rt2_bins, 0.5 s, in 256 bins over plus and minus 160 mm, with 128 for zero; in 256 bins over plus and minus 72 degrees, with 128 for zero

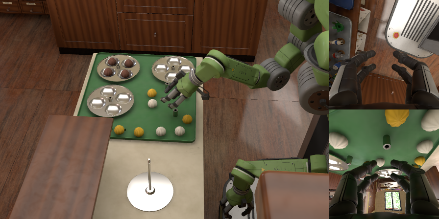R 500 -51 902, 61 -12 -79, 20 98 0, 30, tips 18 -23 147, 18 23 146, -18 23 147, -18 -22 146. L 212 187 560, 0 0 -100, -94 -34 0, 39, tips 18 27 147, 18 -27 147, -18 -27 147, -18 27 147. Base. Camera 397 997 1889, 8 -70 -71, -99 -12 1

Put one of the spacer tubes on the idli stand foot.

0 117 135 127 128 128 128 194 128 128 128 128 128 128 128 128 128 128 128 128 128 128 128 128 128 128 176 128 128 128 128 128 128 128 128 128 128 128 128 128 128 128
